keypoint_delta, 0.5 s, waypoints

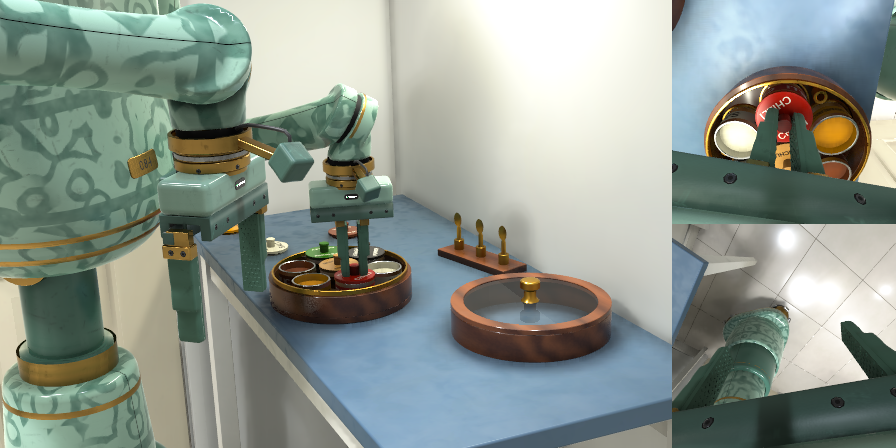R -114 326 859, 0 100 0, -36 0 -93, 110. L 0 482 1380, 0 100 0, -100 0 -6, 13. Base. Camera 550, -2 29 96, 100 5 0

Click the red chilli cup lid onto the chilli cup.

R500500500 L500506499483499501515499502 B500500500
